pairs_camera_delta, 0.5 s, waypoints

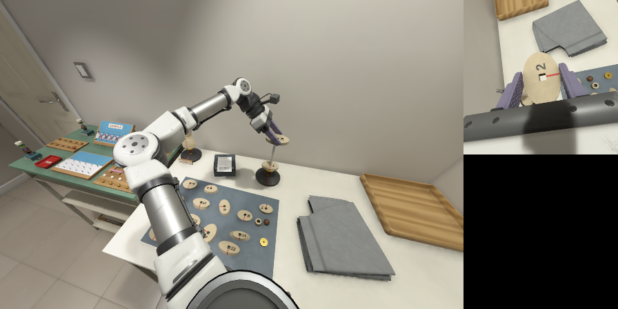R 176 -65 591, 67 68 29, -30 61 -73, 57. Base. Head 9 40. Camera 657, 0 -76 -65

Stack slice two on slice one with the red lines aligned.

position x=+23 y=-53 z=+61 rotation rx=+0.1 ry=-1.1 rz=-0.9 grip=-9 | base forward=+0 left=+0 turn_left=+0.0
